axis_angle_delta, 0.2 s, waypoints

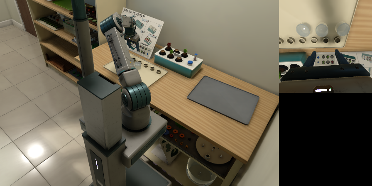R 560 459 119, 29 2 -96, -8 100 0, 64. Base. Camera -504 -473 906, 59 47 -66, 65 -76 4

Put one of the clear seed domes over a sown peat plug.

position: -3.4 4.3 -1.8; rotation: 0.22 -0.95 0.23 2.0
base: 0.0 0.0 0.0
